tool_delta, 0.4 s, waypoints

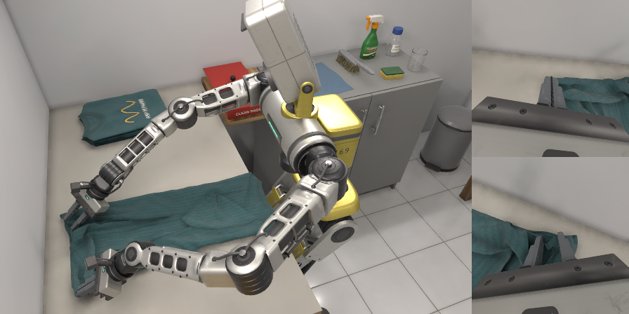R -522 940 723, -67 64 -37, -69 -34 64, 29. L -402 906 475, -80 59 -13, -16 0 99, 2. Base. Camera 1748, -1 68 73, 100 1 0

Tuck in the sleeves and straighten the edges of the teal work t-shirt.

R496498502500500504481 L500500500500501500502 B499500500
